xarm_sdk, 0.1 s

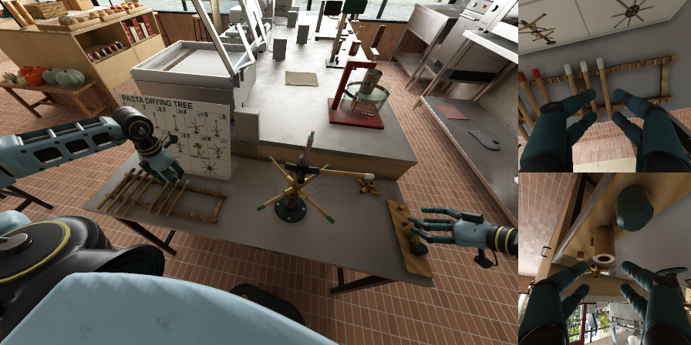R 506 -347 871, 45 53 -72, -76 65 0, 44, tips 18 -30 131, 19 30 131, -19 31 131, -19 -30 131. L 339 439 899, 2 -1 -100, -4 -100 0, 21, tips 19 19 131, 19 -19 131, -19 -19 131, -19 18 131. Base. Camera 123 28 1369, 58 24 -78, 37 -93 0
right.set_servo_cartesian([506.5, -347.5, 871.4, -179.9, 43.9, -130.2])
right.set_gripper_position(337)
right.move_thumb(18.1, -30.1, 131.3)
right.move_index(18.6, 30.4, 131.3)
right.move_middle(-18.6, 30.6, 131.1)
right.move_ring(-18.6, -30.3, 131.0)
left.set_servo_cartesian([339.4, 438.6, 899.3, 179.7, -1.0, -2.2])
left.set_gripper_position(164)
left.move_thumb(18.8, 18.7, 130.9)
left.move_index(18.6, -19.0, 130.9)
left.move_middle(-18.6, -18.7, 131.1)
left.move_ring(-18.6, 18.4, 130.6)
base.move(0.0, 0.0, 0.0)

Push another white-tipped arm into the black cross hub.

right.set_servo_cartesian([506.6, -347.6, 871.2, -179.9, 43.9, -130.3])
right.set_gripper_position(342)
right.move_index(18.6, 30.5, 131.7)
right.move_middle(-18.6, 30.0, 131.3)
right.move_ring(-18.6, -30.4, 130.9)
left.set_servo_cartesian([308.5, 490.7, 871.9, 180.0, -0.3, 5.3])
left.set_gripper_position(166)
left.move_index(18.6, -19.1, 130.9)
left.move_middle(-18.6, -18.8, 131.1)
left.move_ring(-18.6, 19.1, 130.7)
base.move(0.0, -0.1, 0.0)
